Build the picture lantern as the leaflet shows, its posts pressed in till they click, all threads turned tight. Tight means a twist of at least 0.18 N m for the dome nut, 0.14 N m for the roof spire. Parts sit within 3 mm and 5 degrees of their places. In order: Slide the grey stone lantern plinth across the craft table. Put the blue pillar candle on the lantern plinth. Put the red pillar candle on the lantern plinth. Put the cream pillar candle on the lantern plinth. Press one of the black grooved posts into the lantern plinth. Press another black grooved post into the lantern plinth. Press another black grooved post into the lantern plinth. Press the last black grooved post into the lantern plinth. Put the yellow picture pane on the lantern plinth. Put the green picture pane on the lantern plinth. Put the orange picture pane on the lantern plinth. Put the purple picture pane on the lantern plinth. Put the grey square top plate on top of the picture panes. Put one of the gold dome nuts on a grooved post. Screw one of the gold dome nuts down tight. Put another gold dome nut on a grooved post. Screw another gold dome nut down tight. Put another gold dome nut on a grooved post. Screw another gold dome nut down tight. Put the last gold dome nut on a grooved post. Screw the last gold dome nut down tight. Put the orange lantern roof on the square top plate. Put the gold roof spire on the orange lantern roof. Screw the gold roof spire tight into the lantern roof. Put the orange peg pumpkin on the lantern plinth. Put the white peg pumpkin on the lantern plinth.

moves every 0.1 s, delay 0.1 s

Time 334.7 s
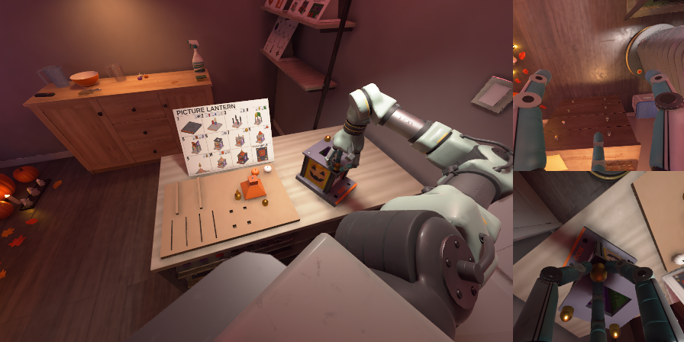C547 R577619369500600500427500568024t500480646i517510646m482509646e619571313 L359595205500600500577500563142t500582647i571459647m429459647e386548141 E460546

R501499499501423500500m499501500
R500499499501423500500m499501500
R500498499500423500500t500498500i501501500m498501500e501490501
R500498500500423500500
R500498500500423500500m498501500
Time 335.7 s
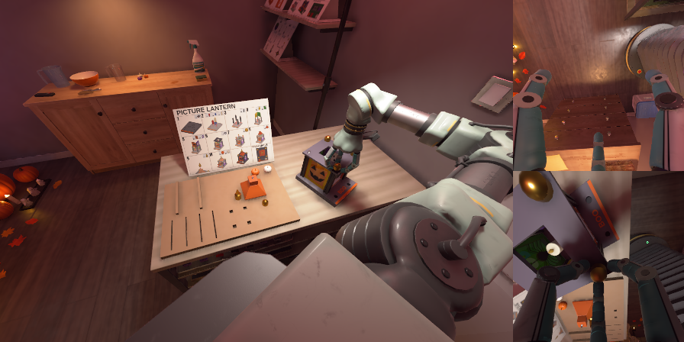C547 R577619368500600499473499404031t500477647i521512647m479512646e620562313 L359595205500600500578500563142t500582647i571459647m429459647e386548141 E460546

R500499499500423500500
R500499499500423500500e500494501
R501499499500423500500
R501498499500423501500
R501498499500423501500
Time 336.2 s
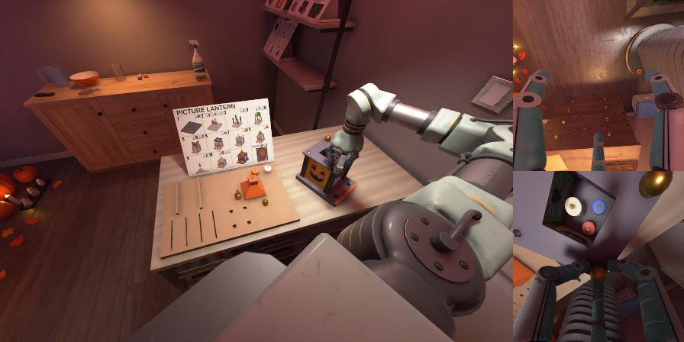C547 R577619369501600499568499427031t500477647i521512647m479512646e620559313 L359595205500600500578500563142t500582647i571459647m429459647e386548141 E460546

R500498499500423501500e500496499
R500499499501423500500
R500499499500423500500
R501499499500423500500
R501499499500423500500e499493501
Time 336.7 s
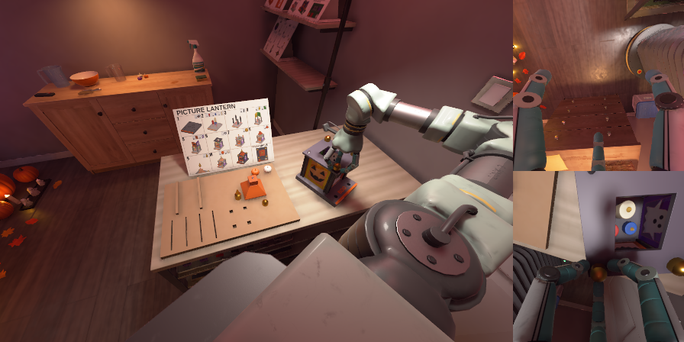C547 R577619368501600500598499521031t500477647i521512647m479512646e620557313 L359595205500600500577500563142t500582647i571459647m429459647e386548141 E460546

R501499499500423500500t500505500i496498500m503498500
R501499499500423500500t500506500m504498500e500496501
R500499499500427500500t500506500i495498500
R500499499500446500500t500505500i495498500m504498500
R501499500500468500500t500501499i496497500m504498500
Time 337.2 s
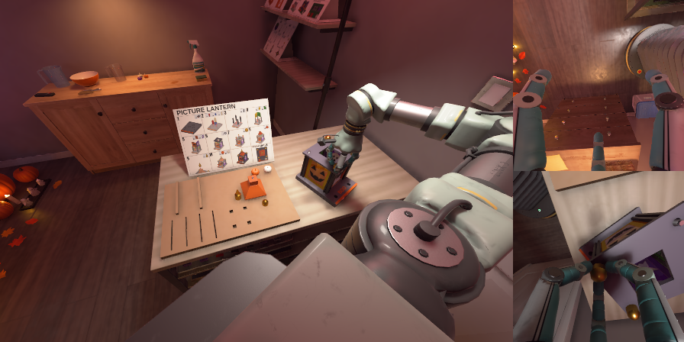C547 R577619368500600500534500594023t500481647i517510647m483510646e620555313 L359595205500600500577500563142t500582647i571459647m429459647e386548141 E460546

Rt500504498i497498499m503499499
R501499500t500509496i492494495m509496495
Rt500514494i486491491m514493492
Rt500515493i484490490m516492491
R500498499500504500500m515493492
R500498499500523500500i485490491
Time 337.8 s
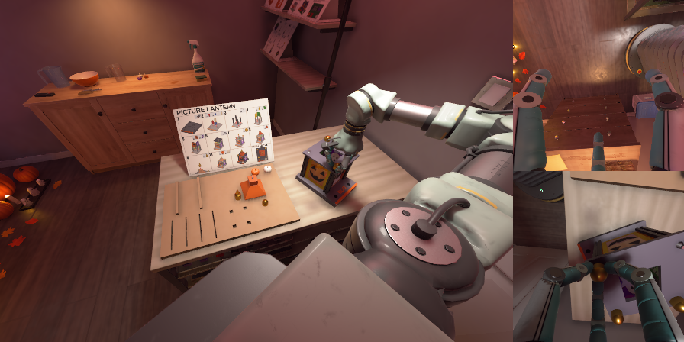C547 R577619368500600500516500599019t500483647i515509646m484508646e620554313 L359595205500600500577500563142t500582647i571459647m429459647e386548141 E460546

R500498500500546500500e501504500
R500498500501565500500m515493492
R501498500501574500500e500508500 Le498503501
R501497500501577500500
R501497500500578500500
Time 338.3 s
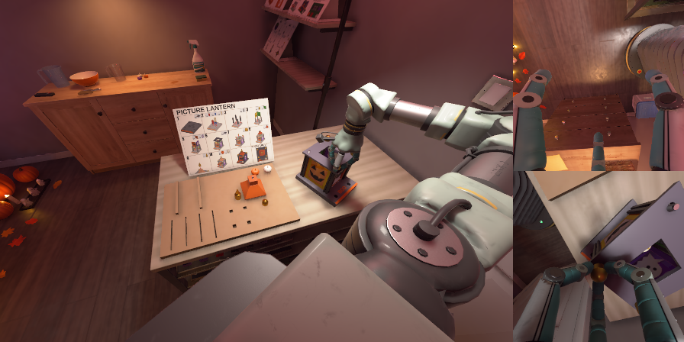C547 R577619368501600500566500575019t500483647i515509646m484508646e620555313 L359594205500600500578500563142t500582647i571459647m429459647e386548141 E460546

R501497500500578500500e499507500
R501497500500579500500
R501497499501579500500
R501497499501579500500e499506500
R501497499500578500500
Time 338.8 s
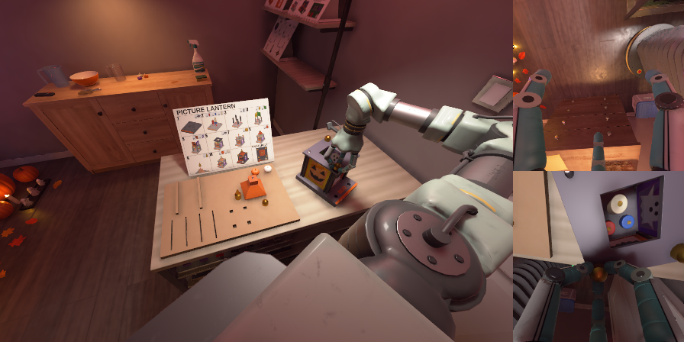C547 R577619368500600499598500481019t500483647i515509646m484508646e620557313 L359595205500600500577500563142t500582647i571459647m429459647e386549141 E460546

R501497499500578500500e498508502
R501497499500578500500
R501497499500579499500
R501497499500579500500t500513494i484489491m516494492e499509500
R501497499500579500500
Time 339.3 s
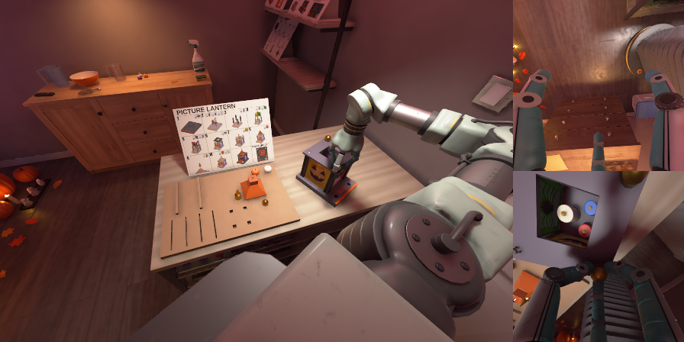C547 R577619368500600500533500406019t500483647i515509646m484509646e620560312 L360594205500600500577500563142t500582647i571459647m429459647e386548141 E460546

R501497499500578500500
R501497498500578500500e499509500
R501497498500578500500
R500497498500579500500
R500497498500579500500e498510501
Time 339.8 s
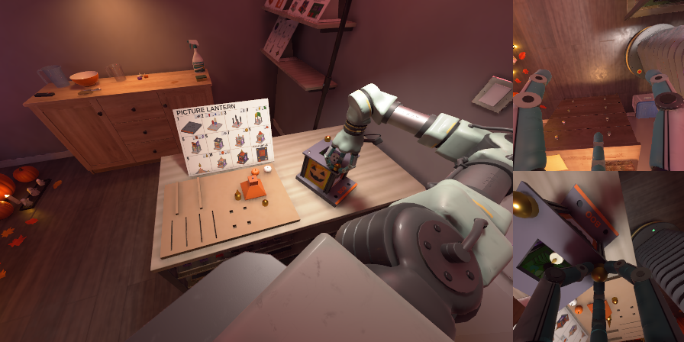C547 R577619368500600500435500424019t500483646i516509647m485510646e620564312 L359595205500600500578500563142t500582647i571459647m429459647e386548141 E460546

R500497498500578500500
R500497498500578500500i483490489m514492492e497513502
R500497498500570500500t500510496i487492493m510494495
R500497498500532500500t500503499i495497498m504498499
R500497499500487500500t500499500i501500500m500501500
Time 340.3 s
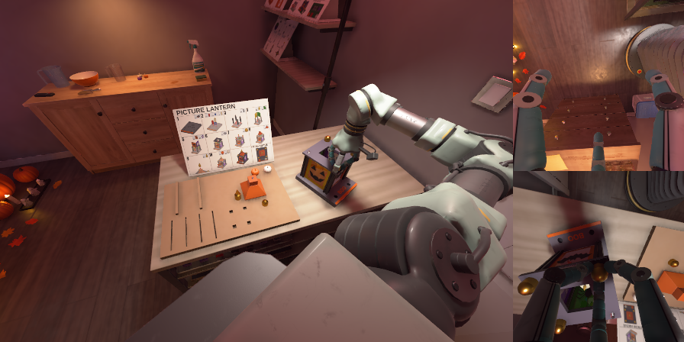C547 R577619368500600500401500517019t500483647i516509647m485510646e619568312 L359595205500600500577500563142t500582647i571459647m429459647e386548141 E460546

R500497499500449500500t500498500i502501500m498501500e500491502
R500498499500430500500t500497499i503501499m498502499
R500499499500424500500t500496499i503501499m497502499
R500499499500422500500t500495500i503502500m496502500e500490502
R500499499500422500500
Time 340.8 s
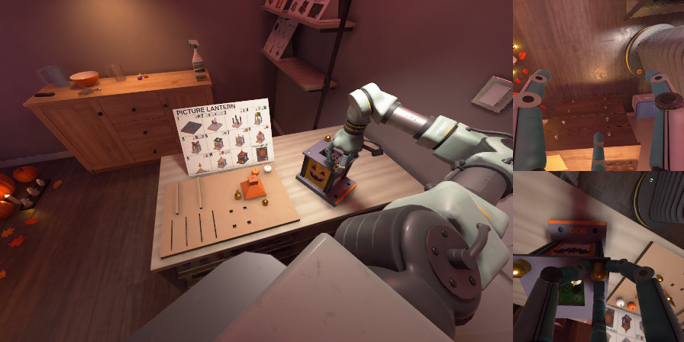C547 R577619369500600500405500470026t500480646i519510646m482511646e620565313 L359595205500600500577500563142t500582647i571459647m429459647e386549141 E460546

R500499499500422500500i501501500m498500501
R501499499500422500500e500493501
R501499499500422500500
R501499499500422500500
R500498499500421500500e500492501
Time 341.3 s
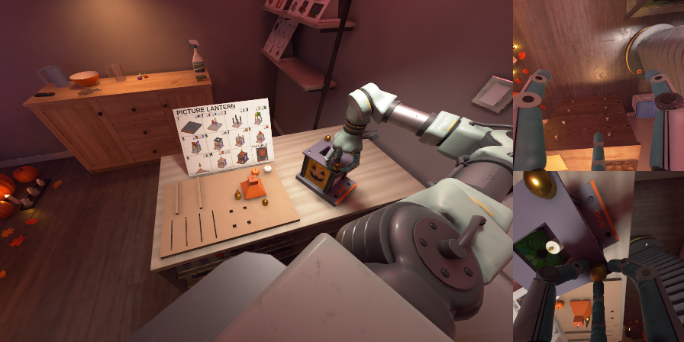C547 R577619368500600500478500403032t500476647i521512646m479512647e620562313 L359595205500600500577500563142t500582647i571459647m429459647e386549141 E460546

R500499499500421500500
R500498499500421500500
R500499499500422500500e500495500
R501499499500422500500
R501499499500422500500
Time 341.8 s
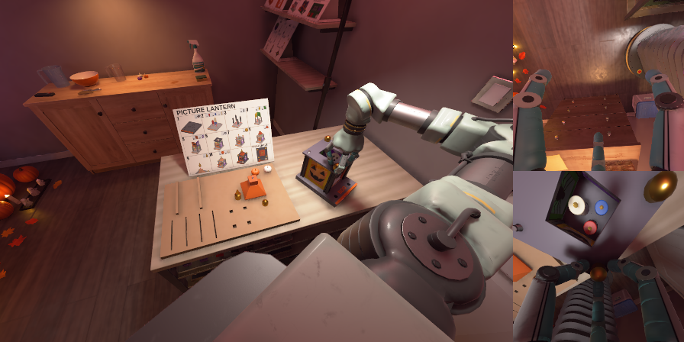C547 R577619368501600500573499432032t500476647i521512646m479512647e620558313 L359595205500600500578500563142t500582647i571459647m429459647e386549141 E460546

R501499499500422500500e499495501
R501498499500422500500
R500498499500422500500
R500499499500422500500e500494501
R500499499500422500500t500505500i497498500m504498500
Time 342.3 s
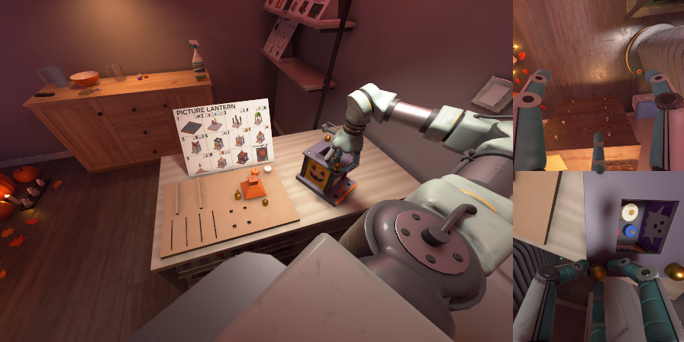C547 R577619369501600500596499529032t500476647i521512646m479512647e620556313 L359595205500600500578500563142t500582647i571459647m429459647e386549141 E460546

R501499499500421500500i496498500
R501498499500425500500t500506500m505498500e499495502
R501499499500445500500t500506500i496498500m505497500
R500499500500468500500t500501500i496498500m504497500
Ri496497500m501500500
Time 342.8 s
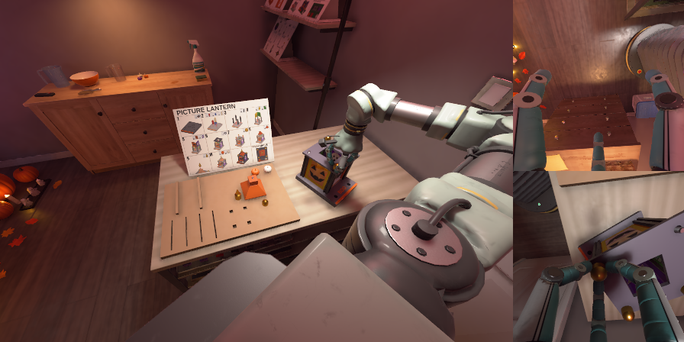C547 R577619368500600501528499596023t500481647i518510647m483510647e620554313 L359595205500600500577500563142t500582647i571459647m429459647e386549141 E460546

Rt500506497i495497497m507497496
Rt500512495i489493494m513495493
R501499499t500514493i487492492m516493491
R501498499500503500500t500512495i489493494m514494493
R500498499500523500500t500512495i488492493m515494493
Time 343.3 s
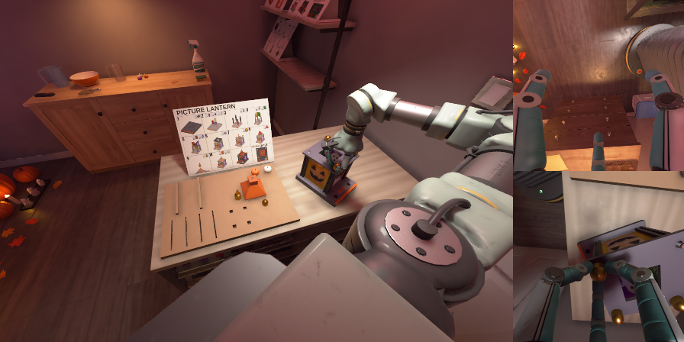C547 R577619368500600500517500599020t500482647i515509646m484508646e620554313 L359595205500600500577500563142t500582647i571459647m429459647e385549141 E460546

R500498499500546500500t500513494i486491492m516493492e500504501
R500498499500565500500t500510496i490494495m512495495 Le500498501
R500498500500574500500i488494494m512493494
R500498500500577500500e499507501 Le500497500
R500498500501578500500t500512495i486493493m513492493
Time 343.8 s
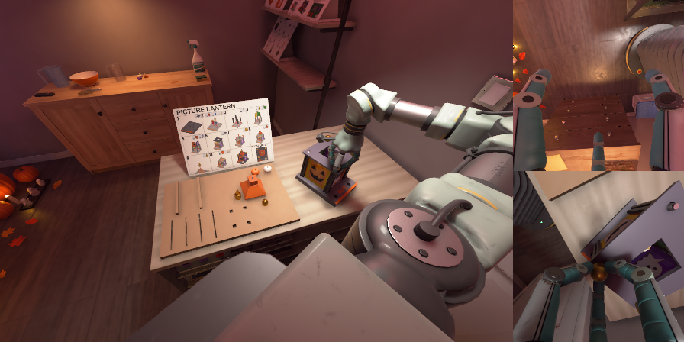C547 R577619368500600500566500575020t500483647i516509646m485509646e620555313 L359595205500600500578500563142t500582647i571459647m429459647e386548141 E460546

R500498500501578500500t500513494i485492492m515492492
R501498499501578500500t500514493i484491491m516491491e499506500
R501498499500578500500
R501497499500579500500e499509500
R501497499500579500500
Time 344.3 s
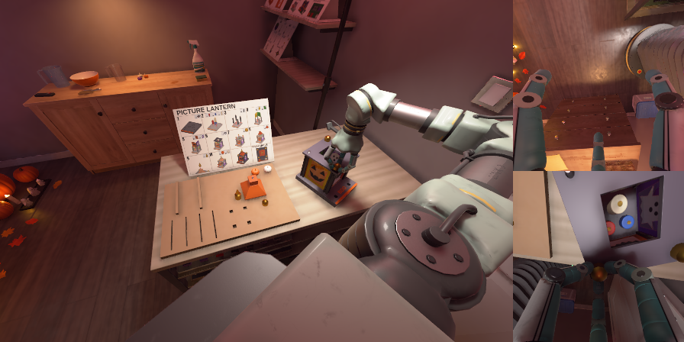C547 R577619368500600500598500481019t500483647i516509646m485509646e620557313 L359595205500600500577500563142t500582647i571459647m429459647e386548141 E460546

R501497499500579500500
R501498499500578500500e498507502
R501497499500578500500
R501497499500578500500
R501497499500578500500e499509500
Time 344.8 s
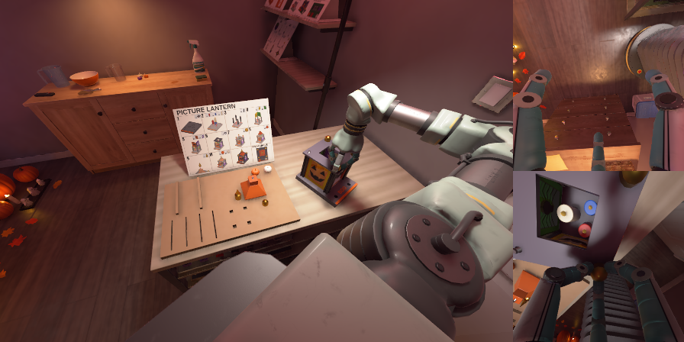C547 R577619368500600499533500406019t500483647i516509646m485509646e620560313 L360595205500600500577500563142t500582647i571459647m429459647e386548141 E460546

R501498498500579500500
R500497498500579500500
R500497498500579500500e499509500
R500497498500578500500
R500498498500578500500e498511501
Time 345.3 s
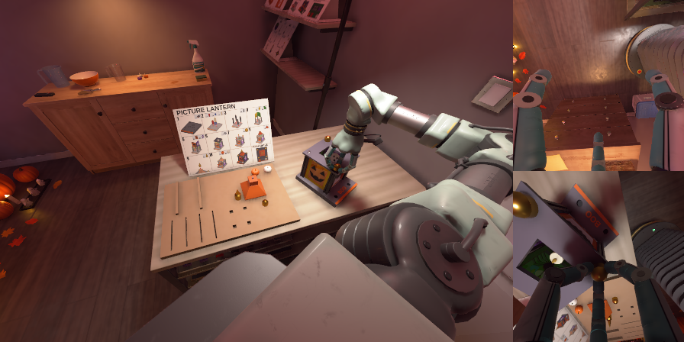C547 R577619368499600500435500424019t500483647i516509646m485509646e620563312 L359595205500600500577500563142t500582647i571459647m429459647e386548141 E460546

R500497498500578500500
R500497498500578500500e497512502
R500497498500571500500t500510496i488493494m512493494
R499497498500532500500t500503499i496497498m504498498
R499497499500487500500t500499500i501500500m499500500
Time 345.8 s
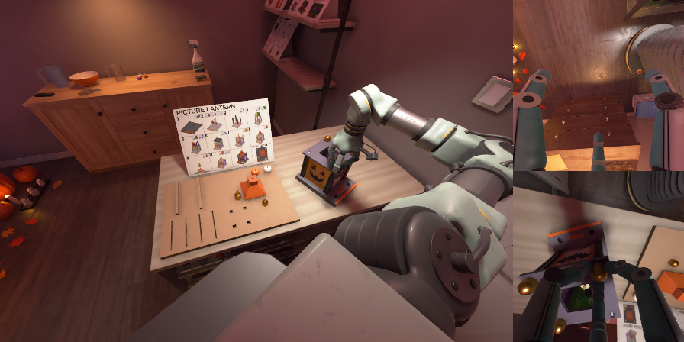C547 R577619368500600500401500517019t500483647i516509646m485509646e619568312 L359595205500600500577500563142t500582647i571459647m429459647e386548141 E460546

R500498499500449500500t500498500i502501500m498501500e500492502
R500498499500430500500t500497500i503502500m498502500
R500498499500424500500t500496500i504502500m497503500
R500499499500422500500t500495499e500490502
R501499499500422500500t500497499i502501500
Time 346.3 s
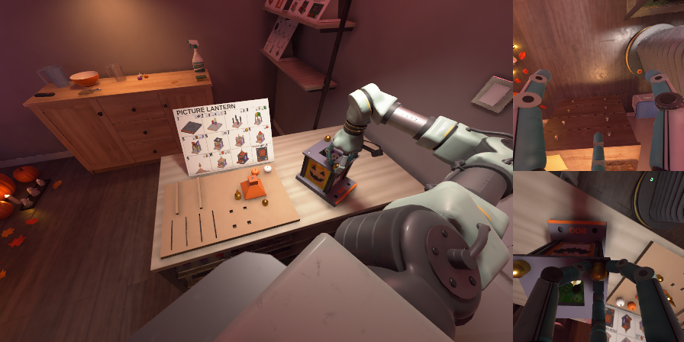C547 R577619369500600500405500470027t500479647i519511647m482511647e620565313 L359595205500600500578500563142t500582647i571459647m429459647e386548141 E460546

R501499499500422500500
R501499499500422500500e500493501
R500499499500422500500
R500499499500421500500
R500498499500421500500
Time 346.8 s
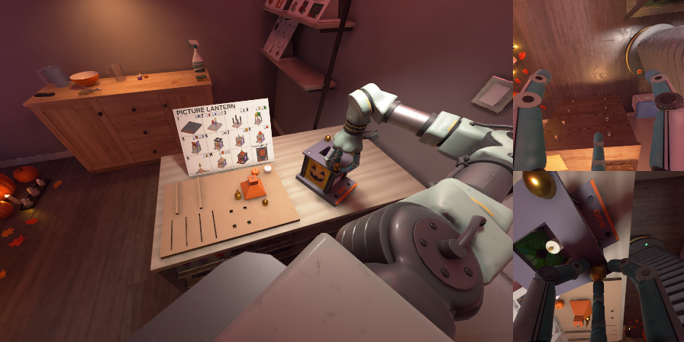C547 R577619368500600500478500403032t500476646i521512647m480512647e620562313 L359595205500600500578500563142t500582647i571459647m429459647e386548141 E460546

R500499499500421500500e499493502
R501499499500422500500
R501499499500422500500
R501499499500422500500e500495500
R500498499500422500500
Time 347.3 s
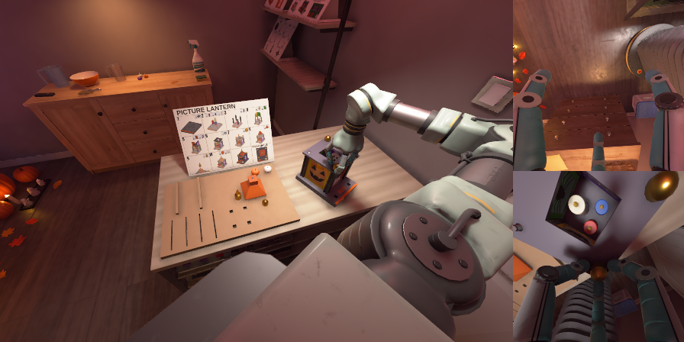C547 R577619368500600499573499432032t500476646i521512647m480512647e620558313 L359595205500600500577500563142t500582647i571459647m429459647e386548141 E460546

R500498499500422500500
R500498499500422500500e500495500
R501499499500422500500
R501499499500421501500
R501499499500421500500t500503500i496498500m504498500
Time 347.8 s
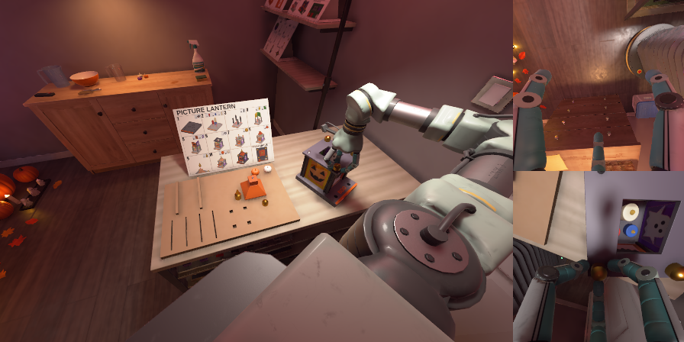C547 R577619368501600500596499529032t500476646i521512647m480512647e620556313 L359595205500600500577500563142t500582647i571459647m429459647e386548141 E460546

R501499499500422500500t500504500m505497500e501494500
R500499499500426500500t500504500i496497500
R500499499500445500500t500504501i495497500m505497500
Rt500504501i495497500m501499500
R500499499500486500500t500505500i499500500m501500499
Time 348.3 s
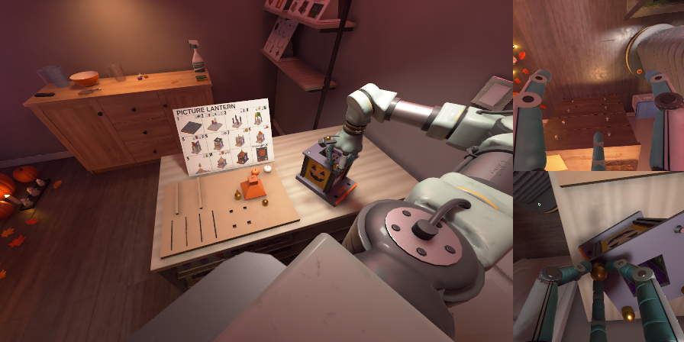C547 R577619368500600500528499596023t500480647i517510647m483509647e620554313 L359595205500600500577500563142t500582647i571459647m429459647e386548141 E460546

Rt500504497i494496496m509497496
Rt500507495i489493493m515494493
Rt500508496i488491493m516493493
R500498500500504500500i488492494
R500497499500523500500t500508497m514495494e501504501
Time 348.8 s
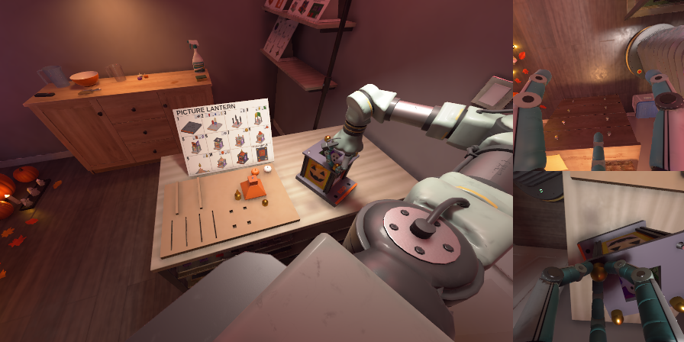C547 R577619368500600500516500599020t500482646i516509646m484508647e620553313 L359595205500600500577500563142t500582647i571459647m429459647e386548141 E460546

R500497499500546500500
R500498499500565500500t500508496i488494494
R500498499500574500500t500509496i485494493m514493493e501506501
R500498499501577500500i486494493m513493493
R500497499501578500500t500510495i484493492m514492492
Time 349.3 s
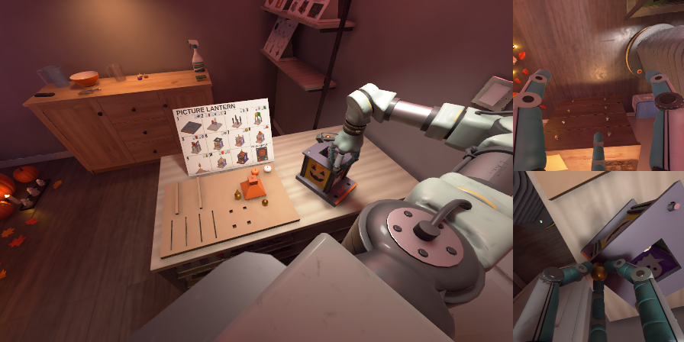C547 R577619368501600500566500575020t500482646i517508647m485509647e620555313 L359595205500600500577500563142t500582647i571459647m429459647e386548141 E460546

R500497500501579500500t500511495i483492491m516491491e500508500 Le498502501
R500497500500579500500t500512494i482492490m517491490
R500497500500579500500
R500497500500578500500e499508500
R500497499501578500500
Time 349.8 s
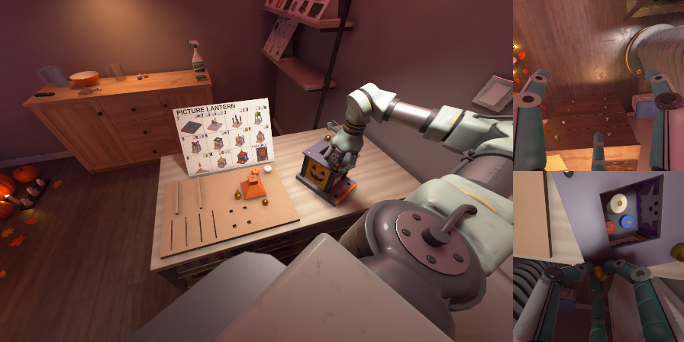C547 R577619368501600499598499481019t500483646i516508646m485508647e620557313 L359594205500600500577500563142t500582647i571459647m429459647e386548141 E460546

R501497499501578500500
R501497499501578500500
R501497499500579500500e498507502
R501497499500579500500
R501497499500579500500
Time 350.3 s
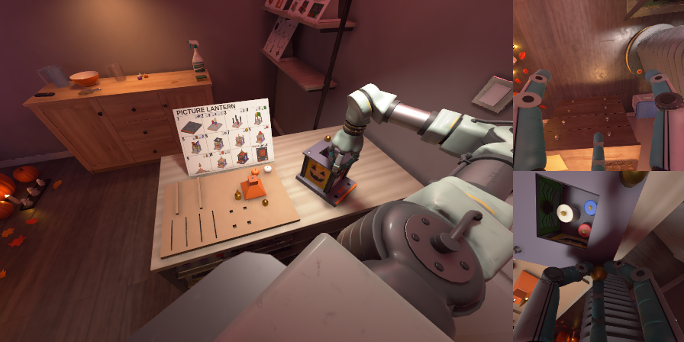C547 R577619368500600500533500406019t500483646i516508646m485508647e620560313 L359595205500600500578500563142t500582647i571459647m429459647e386548141 E460546

R501497499500578500500e499509500
R501497498500578500500
R500497498500578500500
R500497498500578500500e499509500
R500497498500579500500i482493491m517492491
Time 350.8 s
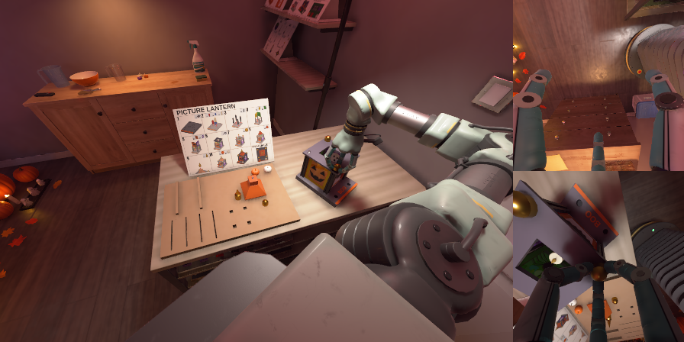C547 R577619368499600500435499424019t500483646i516508646m485508647e620563312 L359595205500600500578500563142t500582647i571459647m429459647e386548141 E460546

R500497498500579500500e498511501
R500497498500579500500
R500497498500571500500t500509496i486494493m513494493e497511502
R500497498500532500500t500503499i495498498m505498498
R500497498500486500500t500499500i501500500m499500500
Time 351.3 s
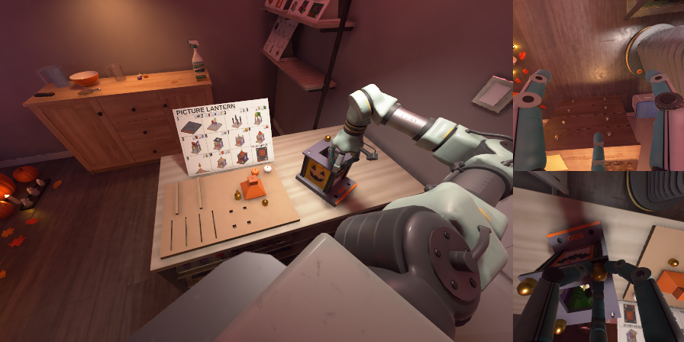C547 R577619368500600500402499517019t500483646i516509647m485508647e619567312 L359595205500600500577500563142t500582647i571459647m429459647e386548141 E460546

R500497499500448500500t500498500i502501500m498501500e500492502
R500497499500430500500t500497500i503501500m498502500
R500498499500424500500t500496500i504502500m498503500
R500499499500422500500e500490502
R500499499500422500500m497502500
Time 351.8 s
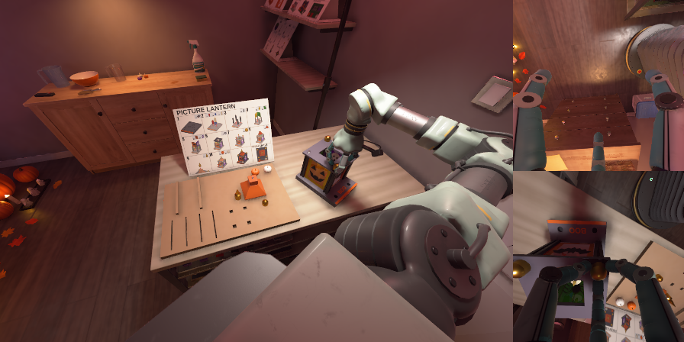C547 R577619368499600500405499470026t500479646i519510647m482510647e620565312 L359595205500600500577500563142t500582647i571459647m429459647e386548141 E460546

R500499499500422500500
R501499499500422500500t500499500e500493501
R501499499500422500500
R501499499500422500500
R500499499501421500500
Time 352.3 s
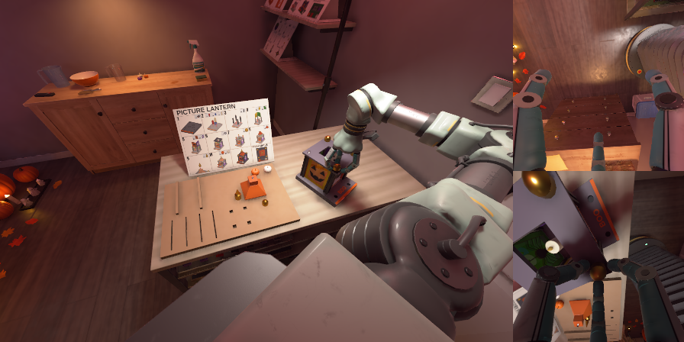C547 R577619368500600499478499403032t500476647i521512647m479512647e620562313 L359595205500600500578500563142t500582647i571459647m429459647e386548141 E460546

R500499499500421500500e500493501
R500499499500421500500
R500498499500422500500
R501498499500422500500e500495500
R501498499500422500500
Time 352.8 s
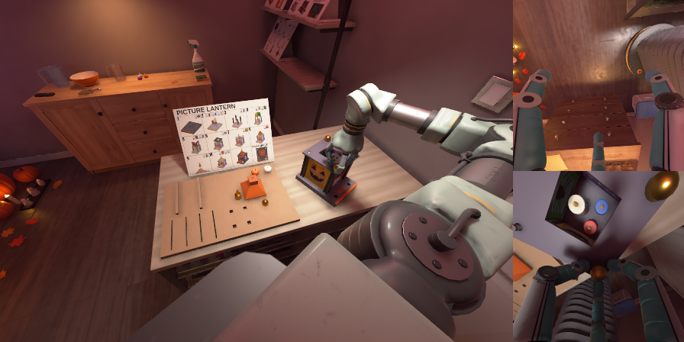C547 R577619368501600499573499432032t500476647i521512647m479512647e620558313 L359595205500600500577500563142t500582647i571459647m429459647e386548141 E460546

R501499499500422500500
R501499499500422500500
R500499499500422501500e499494500
R500499499500422501500
R500499499500422500500t500504500i495498499m505497499e500496501
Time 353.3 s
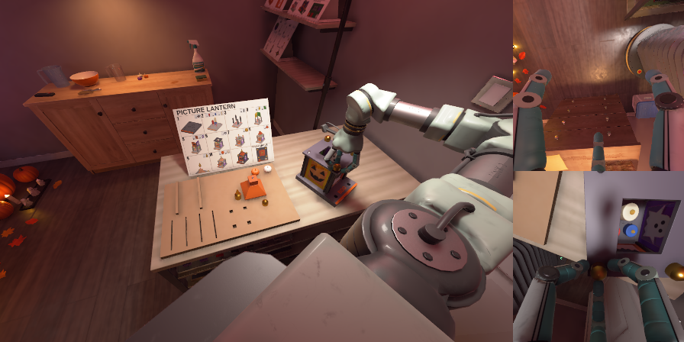C547 R577619368501600500596499529032t500476647i521512647m479512647e620556313 L359595205500600500577500563142t500582647i571459647m429459647e386548141 E460546

R501499500500421500500t500505500i494497499m506497499
R501499499500425500500t500505500
R501499500500444500500t500505500i496498500m504498500e500497501
Rt500501500i499499500m501499500
R500498499t500505497i493496496m507496496
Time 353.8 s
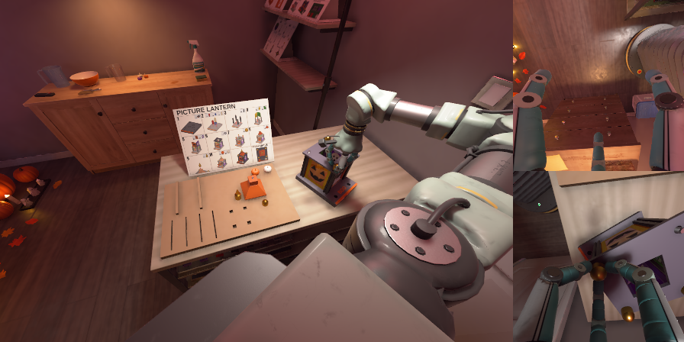C547 R577619368500600500528500596023t500481647i517510647m483510647e620553313 L359595205500600500578500563142t500582647i571459647m429459647e386548141 E460546

Rt500510495i488492493m514494493
Rt500509496i489493494m513495494
Rm512496495
hold
hold
R500497499
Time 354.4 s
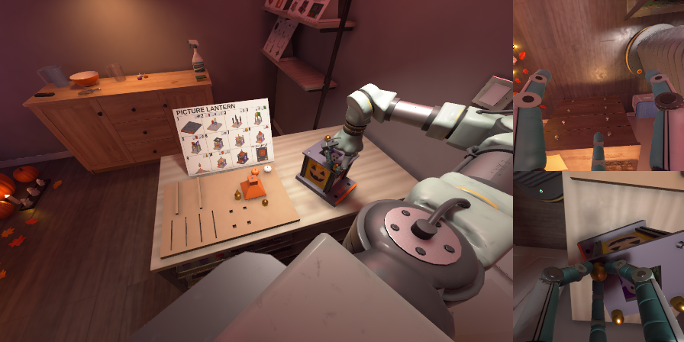C547 R577619368500600500517500599020t500482646i516510646m484508646e620554313 L359595205500600500577500563142t500582647i571459647m429459647e385548141 E460546

R500496499
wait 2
Rt500508496i489492494m513496494
Rt500510495i487491493m514495493
Rt500511495i486491492m516494492
Rt500512494i485490491m516494491
R499496499500512500500
R499496499500534500500
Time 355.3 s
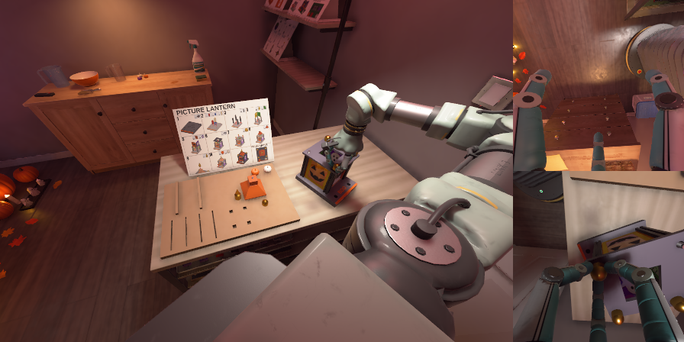C547 R577619368500600500517500599020t500482646i516509646m484508646e620554313 L359595205500600500578500563142t500582647i571459647m429459647e385548141 E460546

R499496499500556500500e500505502
R499496499501570500500e500507501 Le500497501
R499496499501576500500e499508500
R499496499501578500500i484492491m514493492e500507499
R499496499500579500500e499506501
